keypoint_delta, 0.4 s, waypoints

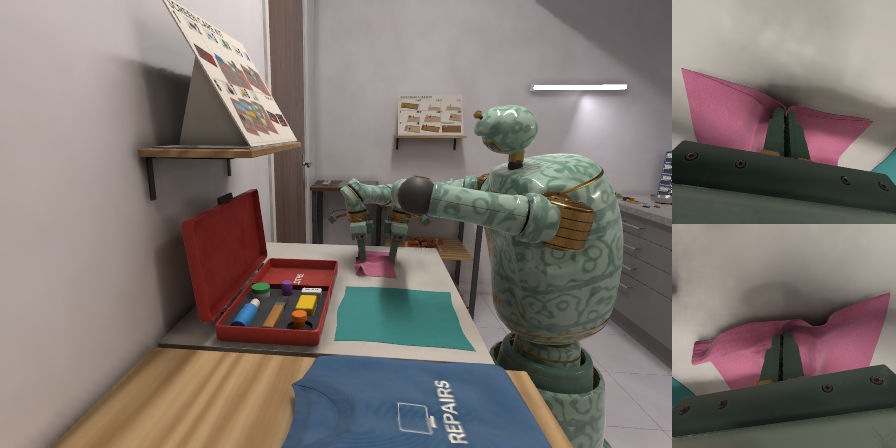R 90 400 1168, 14 99 0, 9 -1 100, 2. L 184 399 1160, -15 99 1, -10 0 -99, 4. Base. Camera 427, 0 24 97, 100 -1 0

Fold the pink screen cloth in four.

R499458498500501497502500506 L497458497498500505497500496 B500500500
